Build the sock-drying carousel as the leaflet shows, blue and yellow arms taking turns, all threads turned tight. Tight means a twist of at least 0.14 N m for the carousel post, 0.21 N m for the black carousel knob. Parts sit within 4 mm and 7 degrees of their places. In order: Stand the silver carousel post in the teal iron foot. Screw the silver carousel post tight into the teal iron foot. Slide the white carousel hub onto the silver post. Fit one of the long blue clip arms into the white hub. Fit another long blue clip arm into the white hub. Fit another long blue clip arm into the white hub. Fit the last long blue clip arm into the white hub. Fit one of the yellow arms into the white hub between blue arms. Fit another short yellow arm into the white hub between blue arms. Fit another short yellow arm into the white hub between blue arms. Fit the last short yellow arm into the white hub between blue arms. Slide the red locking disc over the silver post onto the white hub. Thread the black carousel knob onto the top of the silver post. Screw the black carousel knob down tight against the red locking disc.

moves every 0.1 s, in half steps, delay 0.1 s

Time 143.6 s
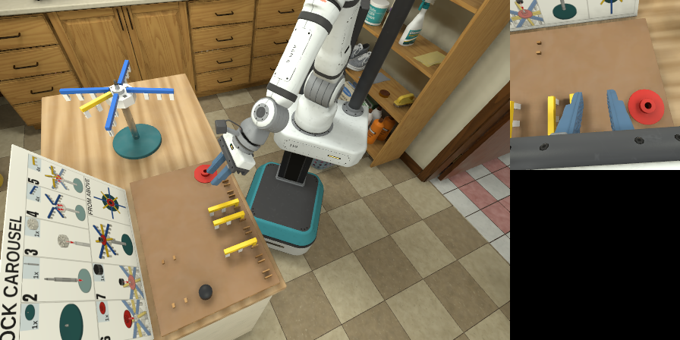C553 R482652355443578476461500592030e550539423

R544546476
R533536484500496500500
R519520489
R509510496
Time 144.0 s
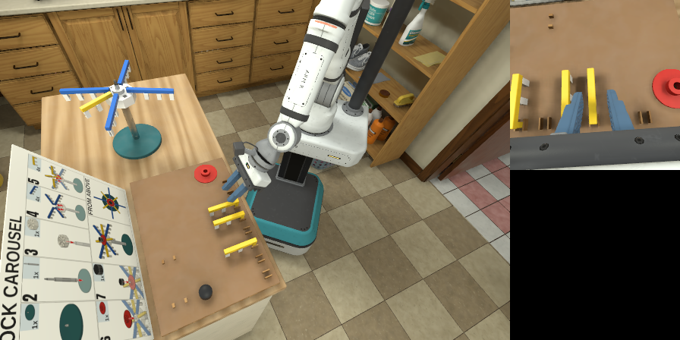C553 R492661350444579474457500590030e550541415

hold
R500500500
hold
hold
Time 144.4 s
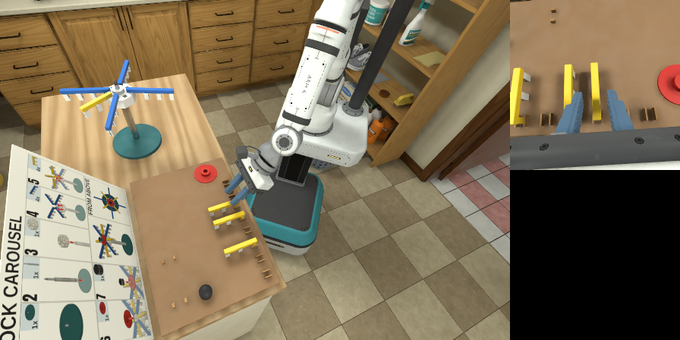C553 R493663349444579473457500590030e550541414

hold
R497522500
R493542497500502500500
R493550497
R496538498500502500500
